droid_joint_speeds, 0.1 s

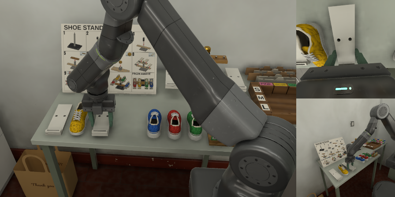R joints -59 58 78 0 43 55, 404 440 24, 0 1 -100, 6 -100 -1, 57. Torso joints 453. Base. Camera -324 223 687, 80 5 -60, 6 -100 0

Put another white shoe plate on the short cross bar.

[0.24, -0.31, 0.14, 0.00, 0.18, -0.20, 0.58, 0.000, 0.000, 0.000, 0.00]
